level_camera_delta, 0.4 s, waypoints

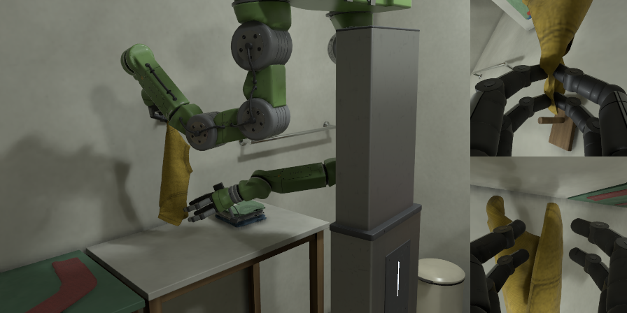R -162 458 1397, -91 38 18, -20 -1 -98, 47, tips 18 -31 146, 18 31 147, -18 31 147, -18 -31 147. L -222 140 1442, 22 71 67, -97 24 6, 0, tips 19 9 144, 18 -6 143, -18 -3 142, -18 9 146. Base. Camera 579, -1 20 98, 100 4 0

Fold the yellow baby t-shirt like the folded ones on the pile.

R468508503500500500501t500500500i500500500m500500500r500500500 L500500500500500500500t500474484i500533477m500531478r500461471
